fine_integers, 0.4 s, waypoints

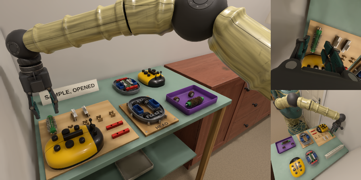R 910 75 895, -1 0 -100, -21 -98 0, 48. Camera 336 173 1244, 63 -60 -49, -69 -72 -1
91003,7489,89495,-31208,3308,176,4788

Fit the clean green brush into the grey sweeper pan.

91011,7209,88895,-31167,3297,67,5088
